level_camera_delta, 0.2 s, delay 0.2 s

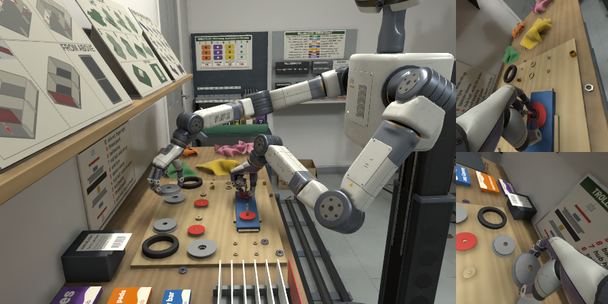R -205 416 979, 0 100 0, -79 0 -61, 64, tips 15 7 125, 24 86 126, 6 87 125, -10 42 56, -22 41 51. L 44 483 1049, -13 98 -15, 60 -4 -80, 10, tips 17 -29 106, 18 -64 108, 6 -45 63, -10 -43 56, -22 -41 51. Base. Camera 522, -1 29 96, 100 2 0

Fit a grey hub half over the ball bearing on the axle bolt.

R505500502500500500486t500512500i499495500m500492500r500500500l500500500 L504446485502497499520t497513501i498486500m500500509r500502508l501502506 B500500500
